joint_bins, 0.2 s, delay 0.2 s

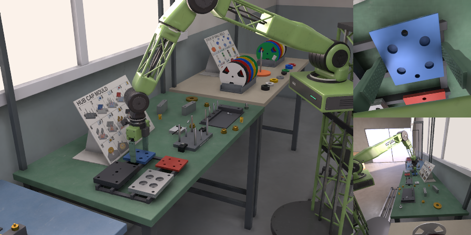R joints -11 62 90 0 28 43, 934 166 34, 0 0 -100, -54 -84 0, 92. Torso joints 816. Base. Camera 965 1658 788, -12 -92 -37, -99 13 -2

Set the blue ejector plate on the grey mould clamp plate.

128 121 129 128 135 128 194 128 128 128 128
